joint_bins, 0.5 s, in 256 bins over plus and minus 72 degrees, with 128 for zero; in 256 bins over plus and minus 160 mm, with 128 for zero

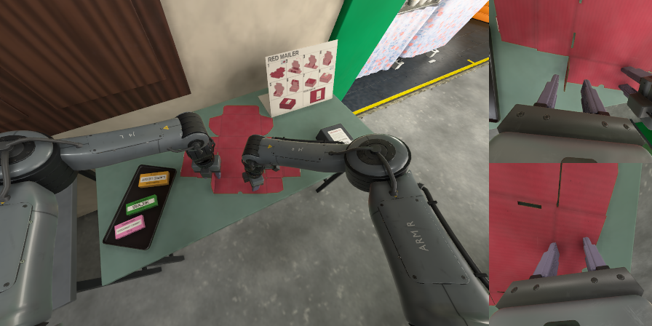R joints 89 7 -120 77 -61 5 52, 503 -39 15, 0 0 -100, -94 -35 0, 48. L joints 95 26 -110 93 -71 3 -23, 504 132 104, 1 -2 -100, 0 -100 2, 44. Torso joints 418. Base. Head 0 62. Camera 225 0 732, 47 0 -88, 0 -100 0

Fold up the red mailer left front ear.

128 128 128 128 128 128 128 130 130 128 124 128 129 130 128 119 127 128 128 128 128 128
